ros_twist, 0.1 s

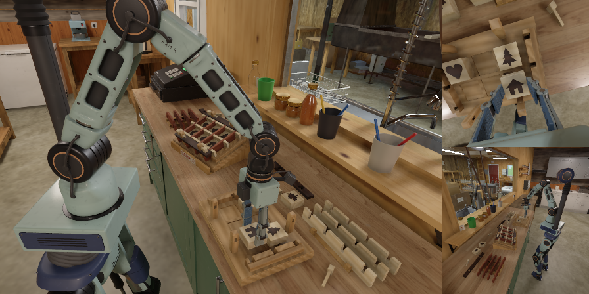R 460 -17 87, 0 0 -100, 41 -91 0, 57. Base. Camera 369 -561 650, 0 87 -49, 100 2 2

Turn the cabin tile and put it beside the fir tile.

twist: {linear: {x: -0.003, y: 0.003, z: -0.058}, angular: {x: 0.00, y: 0.00, z: 0.00}}
gripper: {position: 0.049}
cmd_vel: {linear: {x: 0.000, y: 0.000}, angular: {z: 0.00}}
